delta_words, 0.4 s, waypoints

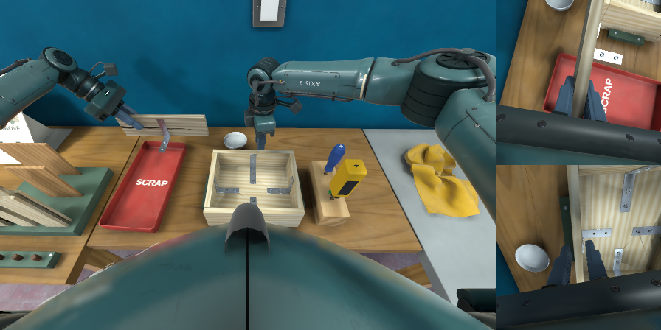R 37 429 422, 0 100 0, 16 0 -99, 22. L -327 391 466, 57 82 0, -1 1 -100, 15. Base. Head 0 52. Camera 1344, 0 79 62, 100 0 0

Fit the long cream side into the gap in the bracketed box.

R left 29 up 16 near 8 ccw 31 L right 15 up 1 tipaway 0 close 15 B500500500
